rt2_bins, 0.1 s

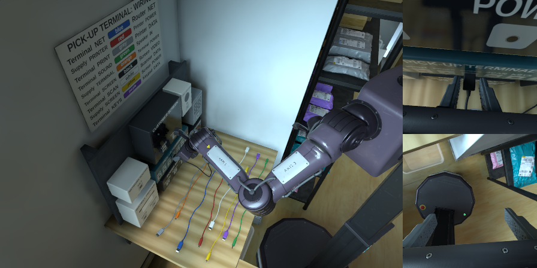R 262 -20 110, 2 -17 -99, 35 -92 16, 110. L 512 541 177, 48 32 -82, 55 -83 0, 30. Base. Camera -182 835 1110, 59 -35 -73, -51 -86 0

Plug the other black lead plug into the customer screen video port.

0 128 128 128 128 128 128 0 125 126 130 128 128 128 186 128 128 128
